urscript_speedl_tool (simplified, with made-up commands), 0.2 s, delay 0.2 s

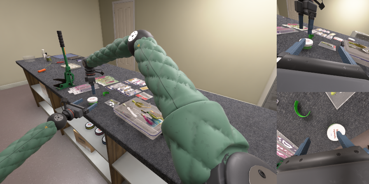R -340 444 917, 0 100 0, 34 0 -94, 88. L -316 441 725, 45 0 90, 90 0 -45, 110. Camera 1431, 0 45 89, 100 -1 0

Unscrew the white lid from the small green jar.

right: speedl(in_tool([-0.021, 0.051, 0.019, 0.00, 0.00, 0.00]), a=5)
right: rq_move(51)
left: speedl(in_tool([0.000, 0.000, 0.000, 0.00, 0.00, 0.00]), a=5)
left: rq_move(0)
